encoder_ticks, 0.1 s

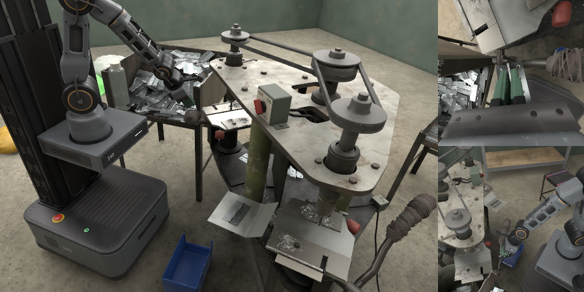R joints -40 4 138 25 10 167, 346 262 700, 33 37 -87, 52 -84 -16, 5. Torso joints 231. Camera 856 -696 1267, -29 76 -59, 92 38 3
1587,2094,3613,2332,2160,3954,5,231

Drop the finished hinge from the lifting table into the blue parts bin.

1662,2040,3610,2293,2336,3961,0,231
